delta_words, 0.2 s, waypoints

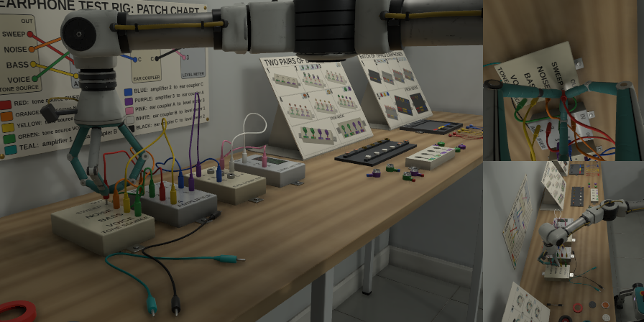R -236 284 807, 0 100 0, -5 0 100, 6, tips 0 -9 166, 8 5 166, -7 5 167. Base. Camera 318, 0 25 97, 100 0 0

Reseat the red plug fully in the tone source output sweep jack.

R left 1 near 1 open 4t500517489i479488485m521487484 B500500500
